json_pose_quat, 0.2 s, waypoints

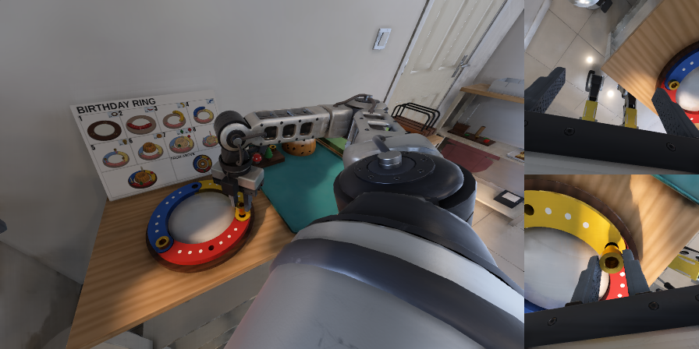R 311 -284 81, 0 0 -100, -98 -20 0, 28. L 465 91 235, 0 0 -100, 0 -100 0, 110. Base. Head -54 40. Camera 90 -69 438, 45 -62 -64, -81 -58 0
{"right": {"position": [0.311, -0.284, 0.081], "rotation": [0.002, 0.774, -0.633, 0.001], "gripper": 0.028}, "left": {"position": [0.465, 0.091, 0.235], "rotation": [0.000, 1.000, 0.000, 0.000], "gripper": 0.110}, "base": [0.000, 0.000, 0.000], "head": [-0.949, 0.699]}

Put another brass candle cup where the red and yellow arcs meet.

{"right": {"position": [0.311, -0.284, 0.078], "gripper": 0.020}}
